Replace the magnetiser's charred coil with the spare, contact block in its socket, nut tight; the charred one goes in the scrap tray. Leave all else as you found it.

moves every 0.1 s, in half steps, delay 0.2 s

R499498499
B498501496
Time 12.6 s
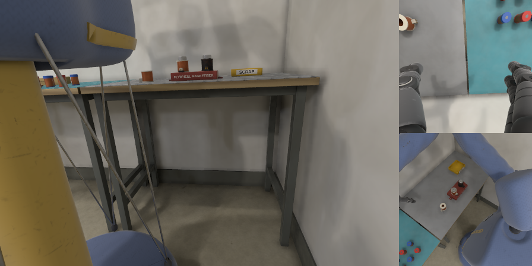C518 R385450527500600499404500527152t500408677i515590678m485590678e484340484

B492504485
B483509470
B476513456
B470517445
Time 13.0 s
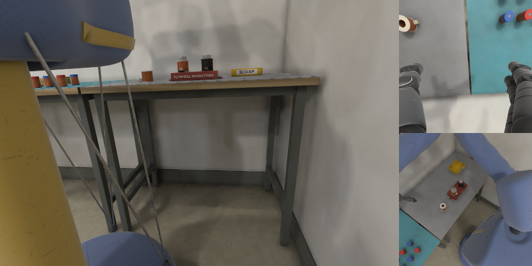C518 R389450526500600499405500530152t500408677i515590678m485590678e485340482

B466520437
B463522432
B462522429
B462522430
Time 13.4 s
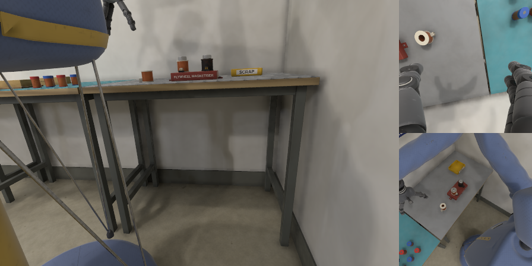C518 R406449515500600499411500546152t500408677i515590678m485590678e492340458

B465520435
B469517444
B475513455
B482510467
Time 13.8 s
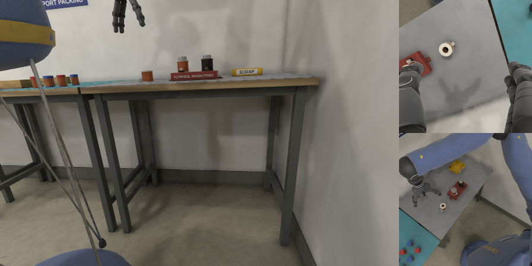C518 R423449500499600500422500563152t500408677i515590678m485590678e497340425

B491505483
hold
hold
hold
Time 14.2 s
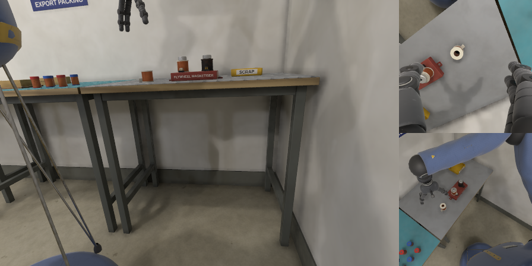C518 R430450493499600500428500569152t500408677i515590678m485590678e496340409

hold
hold
hold
hold
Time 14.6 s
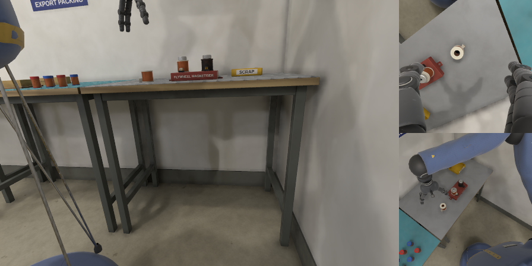C518 R430450493499600499428500569152t500408677i515590678m485590678e496340409

hold
R511502497501508499500t500508500i500492500m500492500e500488492
R524506495501516499500t500512500i500488500m500488500e504478481
R536508490500522500500t500511500i500489500m500489500e521494481
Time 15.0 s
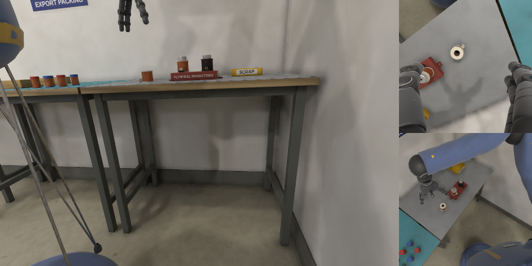C518 R431450493500600500429500571152t500411677i515588679m485588679e496339408

R549514488500528500500t500509499i500490499m500490499e535508480
R563520488500536500500t500506499i500489499m500489499e533498473
R570520486500542500500t500506500i500489500m500489500e534498469
R572520485500544500500t500506500i500488500m500488500e544514470
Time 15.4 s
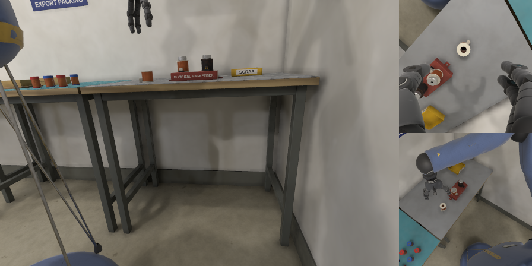C518 R440453491500600500443500582128t500424677i515574678m485574678e500338405

R574522485500546500500t500507500i500488500m500488500e553528473
R577522485501546499500t500508500i500488500m500488500e554532474
R577524485501544499500t500509500i500488500m500488500e551532474
R576524486500544500500t500509500i500488500m500488500e549532474
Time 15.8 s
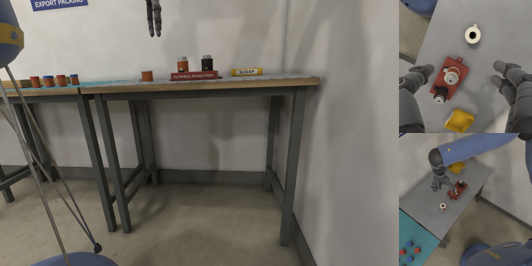C518 R457458488500600500474500597105t500431677i515559678m485559678e509339398

R575522487500546500500t500509500i500488500m500488500e546532474
R574522485499546499500t500509500i500495500m500495500e543532474
R574522485500544497500t500509500i500495500m500495500e542532473
R576522486501544499500t500510500e540532472
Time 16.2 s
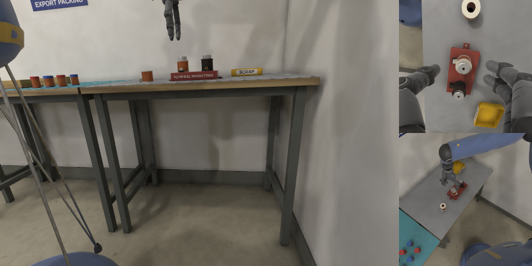C518 R474464485499600500509500600080t500443677i515545678m485545678e520346391

R576524486500544500500t500506500i500499500m500499500e539534473
R573522486500544500500t500507499i500493499m500493499e534530475
R569520488501542499500t500503500i500499500m500499500
R559516489501536499500t500502500i500499500m500499500
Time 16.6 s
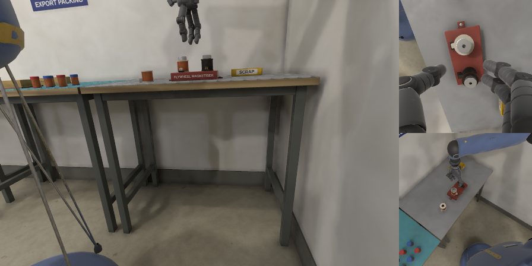C518 R491469482499600500542500591067t500453677i515542678m485542678e529352384

R548514490499530499500t500512498i500493499m500493499
R535510495499522499500t500503500i500501500m500501500
R524506495501516499500
R511502497501508499500t500496501
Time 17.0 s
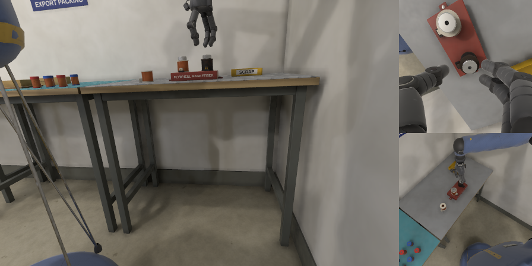C518 R504474479500600500564501577053t500461676i515536677m485536677e535358379

hold
hold
hold
hold
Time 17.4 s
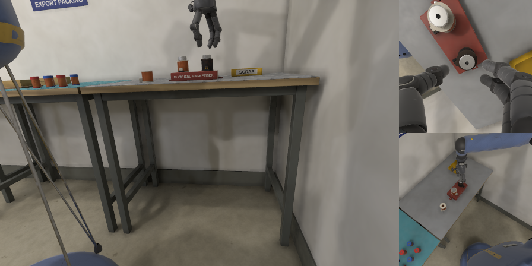C518 R507474479500600500568500573059t500458676i515540678m485540678e537359378

hold
R496494499
hold
hold
hold
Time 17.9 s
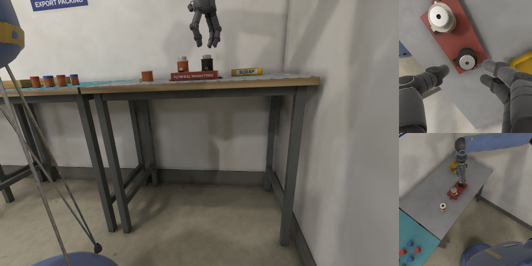C518 R507474479500600500568500573059t500458676i515540678m485540678e537359378

R496514502500502500500t500505500i500495500m500495500
R496532504e500520514
R497540503499502499500t500505500
R497536503500502500500t500501500i500499500m500499500
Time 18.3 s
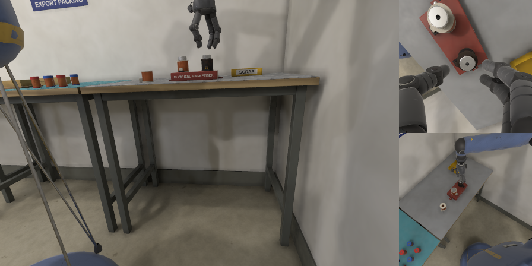C518 R506476479500600500568500573055t500461677i515538678m485538678e537360378

R497530500t500507498i500495499m500495499
R499520499t500502500i500497500m500497500
R497508500t500506499i500496499m500496499
R497502500t500499501i500501501m500501501
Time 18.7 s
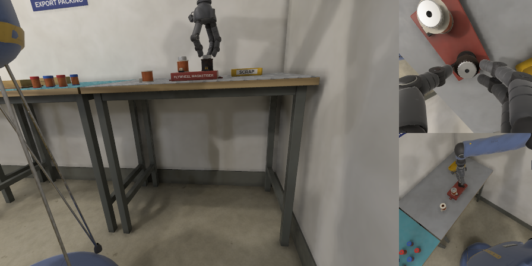C518 R507484479500600500569500572045t500466676i515534677m485534677e538364380

Ri500501501m500501501
hold
Rt500504500i500496500m500496500
Rt500511500i500488500m500488500
Rt500507499i500494499m500494499
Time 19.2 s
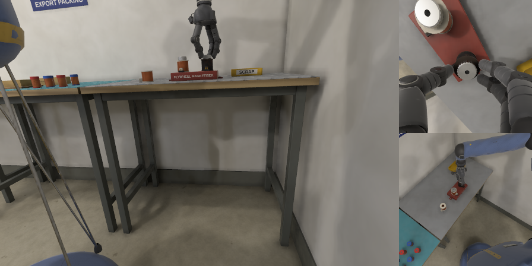C518 R507485480500600500569500572045t500466676i515534678m485534678e538366380

Rt500502500i500498500m500498500
Rt500506498i500495498m500495498
Rt500517494i500486496m500486496
Rt500527489i500478493m500478493
Rt500528488i500477492m500477492
hold
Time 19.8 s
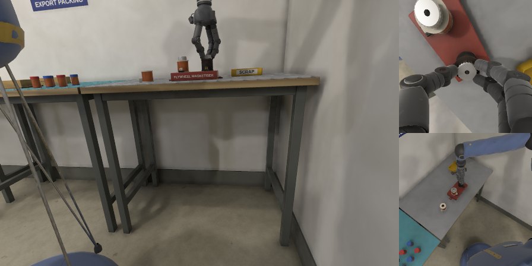C518 R507485480500600500569500572027t500475676i515525678m485525678e538366380

R497496500499490499500t500526489i500479493m500479493
R500496500499476499500t500525489i500480493m500480493
R500496500500462500500e493488502
R500496500500452500500t500524490i500481494m500481494
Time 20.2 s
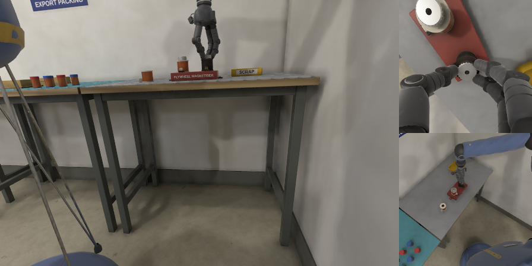C518 R507486480500600500565500576026t500476676i515524677m485524677e538365381

R500496500500442500500
R500496500500442500500i500482494m500482494
R500496500500462500500
Rt500523491
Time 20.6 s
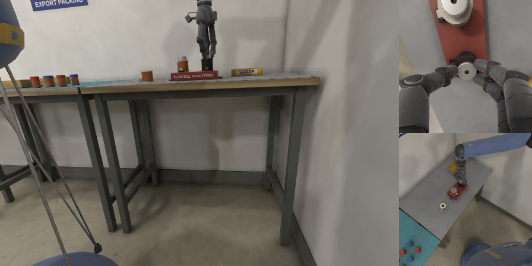C518 R507485479500600500532500595026t500476676i515524678m485524678e536362381

hold
Rt500522491i500483494m500483494
R499496501501496499500t500521491m500484494e495494506
R499496501500472497500t500520492i500485495m500485495
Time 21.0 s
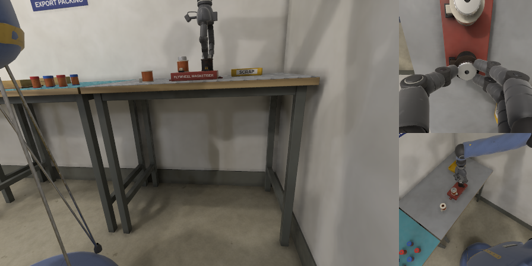C518 R507485479500600500521500598027t500475676i515524678m485524678e536361380

R500496500499446499500t500519493m500486496
R500496500500424500500t500518493i500486495e486480506
R501496501500408500500i500487496m500487496
R500496503500402500500t500517494e478468509
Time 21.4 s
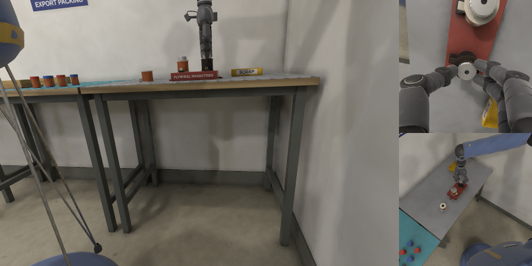C518 R507485479500600500494500600027t500475676i515524678m485524678e535358381

R500496503499402499500
R500496503499402499500
R500496503500400500500e475468509
R499496504500398500500
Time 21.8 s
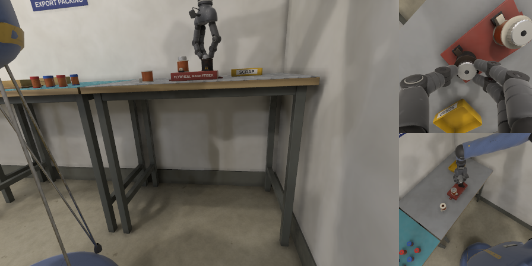C518 R508485479500600499428500570027t500475676i515525678m485524678e530351382

R497496503501396499500
R497496503501398499500e468468514
R497496503499398499500
R496496504499398499500
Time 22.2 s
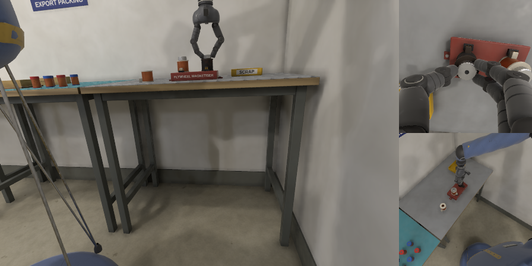C518 R508485480500600500400500500027t500475676i515525678m485525678e525344384

R496496504500400500500e464470515
R496496502501398499500
R494496503501396499500e458470518
R494496503500394500500
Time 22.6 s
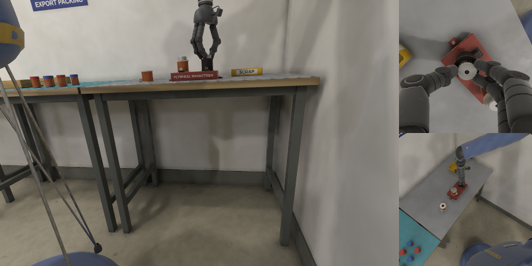C518 R508485480500600499428499430027t500475676i515525678m485525678e516336387

R496496502500396500500
R494496500501398499500
R494496500501402499500e474486514
R494496500500406500500e490498507
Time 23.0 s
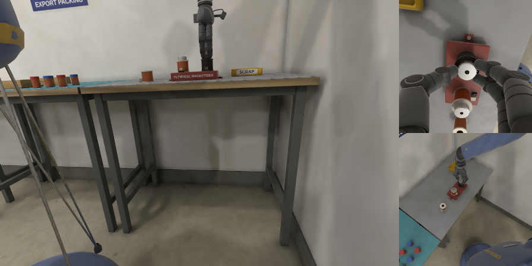C518 R507485481500600499499499400027t500475676i515525678m485525678e507329391

R496496499500408500500e502504504
R496496499500408500500e503506503
R496496499500408500500e503506503
R496496499500408500500e504506501
